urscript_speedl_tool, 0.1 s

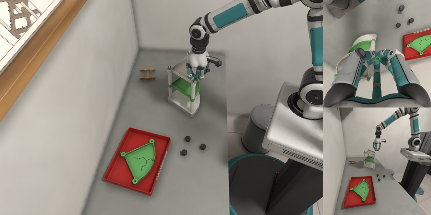R 124 783 838, 0 100 -1, -100 0 -2, 12, tips 0 -14 146, 14 -4 146, 8 12 146, -9 11 146, -13 -5 145. Base. Camera 1110, -4 77 64, 100 5 0

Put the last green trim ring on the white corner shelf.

speedl(in_tool([-0.083, 0.022, -0.019, 0.00, 0.00, 0.00]), a=5)
rq_move(254)
set_thumb([0.000, 0.000, 0.000])
set_index([0.000, 0.000, 0.000])
set_middle([0.000, 0.000, 0.000])
set_ring([0.000, 0.000, 0.000])
set_little([0.000, 0.000, 0.000])
set_base([0.000, 0.000, 0.00])
